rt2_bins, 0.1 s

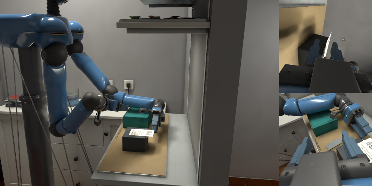R 368 -211 197, 48 79 -38, 86 -52 2, 76. L 547 -220 88, -21 -95 -23, -5 -22 97, 30. Base. Camera 407 -1356 562, 5 97 -25, 100 -6 0

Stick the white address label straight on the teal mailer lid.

0 128 128 128 128 128 128 48 128 127 128 128 128 128 174 128 128 128
